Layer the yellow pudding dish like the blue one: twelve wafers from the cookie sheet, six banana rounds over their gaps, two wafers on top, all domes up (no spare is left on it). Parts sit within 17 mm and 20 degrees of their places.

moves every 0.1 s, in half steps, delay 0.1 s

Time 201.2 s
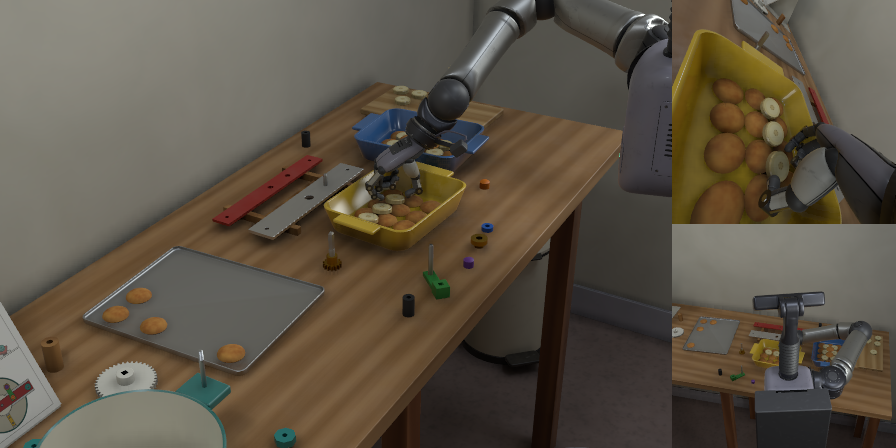C530 R522703624500600500401500485023t514514590i514564591m506536562r492534555e592629679

R507426511
R512416536
R524424569
R535442601e597496549
R542464624498502500500e609516553
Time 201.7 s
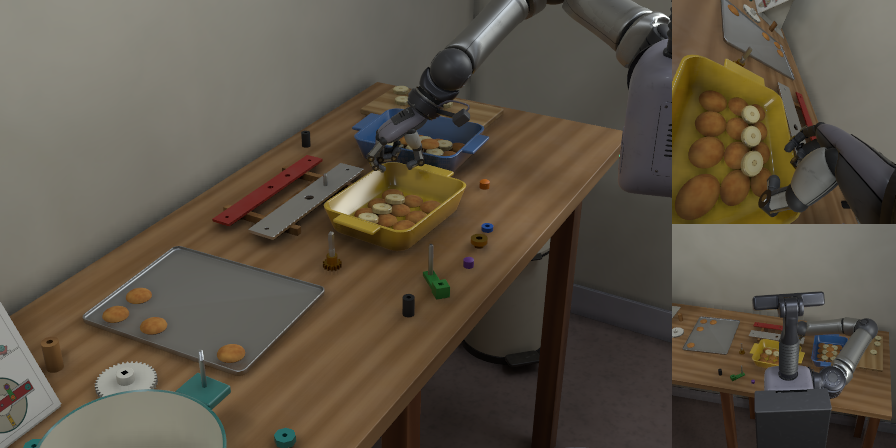C530 R523689629500600501401500485023t514514590i514564591m506536562r492534555e599622682

R545482634e615532551
R547492638e614540543
R549496638
R548498640502502498500
R548500640
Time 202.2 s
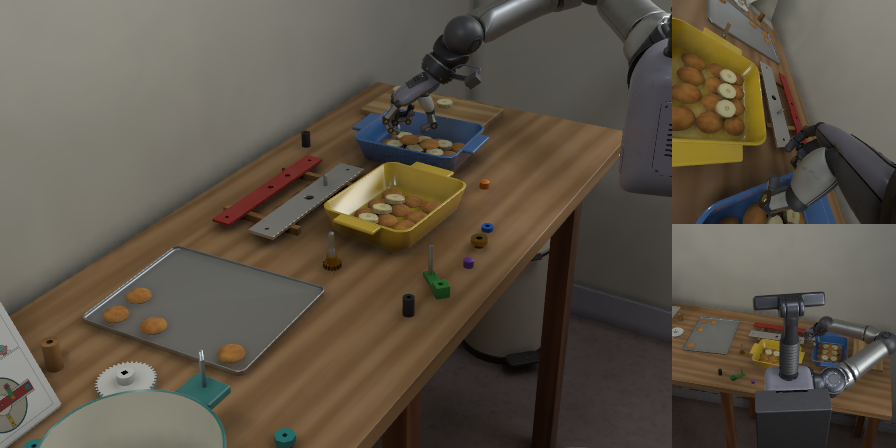C530 R531685656500600499401500486023t514514590i514564591m506536562r492534555e621628692

R546500640502502500500
R548500642
R548500642500502500500
R548500642
R546500640
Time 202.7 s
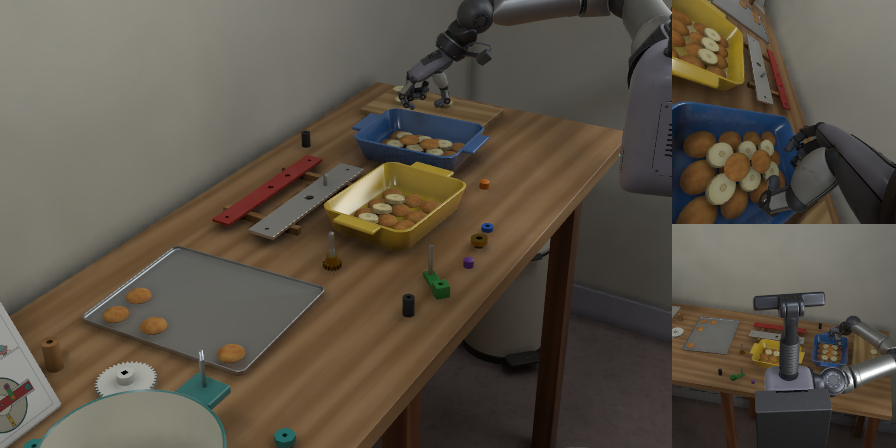C530 R540685685500600500401500487023t514514590i514564591m506536562r492534555e637636694

R546498640502502500500
R547500638
R545502634
R540510621
R536520607
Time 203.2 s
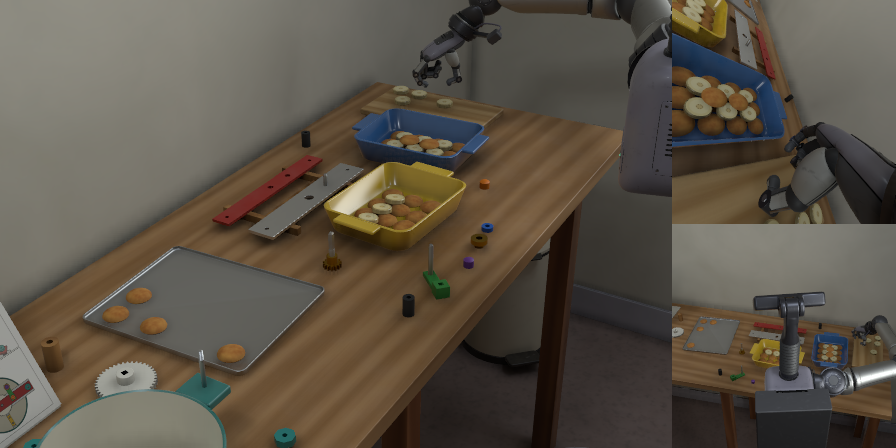C530 R549685713500600499401500489023t514514590i514564591m506536562r492534555e642639694

R528530586
R521538563
R514538540
R508534521
R503524508500502500500
